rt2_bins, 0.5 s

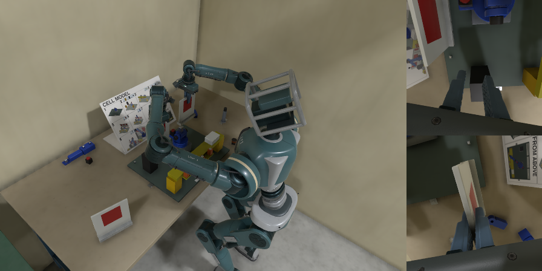R 576 -139 209, 0 0 -100, 100 0 0, 6. L 510 159 215, 0 0 -100, -96 28 0, 26. Base. Camera -174 847 1029, 40 -64 -65, -80 -59 9

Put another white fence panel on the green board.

0 135 172 105 129 127 130 242 128 128 128 128 128 128 195 128 128 128
